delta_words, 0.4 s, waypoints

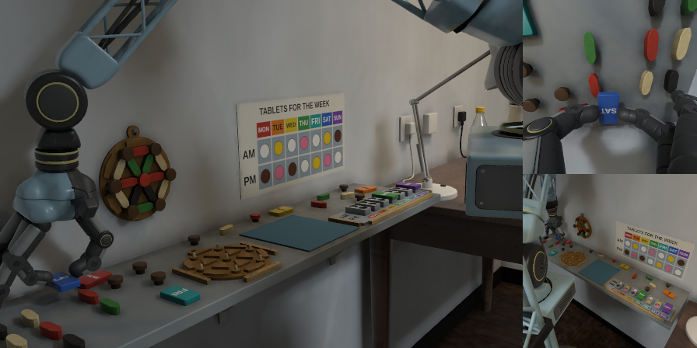R -324 303 776, -10 99 4, -72 -5 -69, 26, tips 0 -28 158, 30 107 170, 0 22 161, -30 107 170. Camera 340, -1 19 98, 100 4 0

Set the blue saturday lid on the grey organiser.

R right 76 up 19 away 52 tipaway 0 close 15t500503499i500493504m500495498r500494503
